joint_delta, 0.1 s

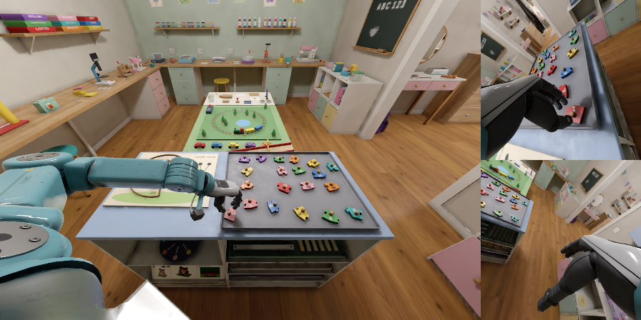R joints 87 122 -43 121 112 -78 8, 311 -481 352, 0 0 -100, 100 0 0, 96, tips 15 -12 123, 21 106 124, 4 106 125. L joints 51 71 -60 136 45 -57 37, 421 224 60, 0 1 -100, -86 50 0, 23, tips 15 -28 124, 23 -65 125, 6 -66 125. Torso joints 225. Base. Head 29 41. Camera 176 42 527, 66 37 -65, 49 -87 0

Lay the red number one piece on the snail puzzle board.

L500502500501503501500501t500500500i500500500m500500500 B500500500
